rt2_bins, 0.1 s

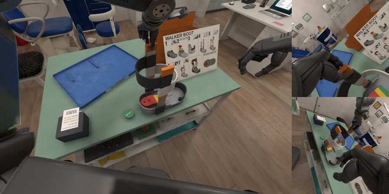R 431 -266 369, -3 -10 -99, 48 87 -10, 23, tips 12 21 104, 20 57 105, 5 57 105, -8 34 56, -18 32 50. L 567 49 349, 0 -3 -100, -91 -42 1, 9, tips 13 -28 105, 20 -50 105, 4 -49 105, -8 -36 47, -18 -35 43. Base. Head 8 54. Camera 126 8 606, 58 8 -81, 14 -99 0

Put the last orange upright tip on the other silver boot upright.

0 128 128 128 128 128 128 183 128 128 128 128 128 128 128 128 128 128 128 128 128 128 128 128 128 128 128 128 128 255 128 128 128 128 128 128 128 128 128 128 128 128 128 128 128 128 128 128 128 128
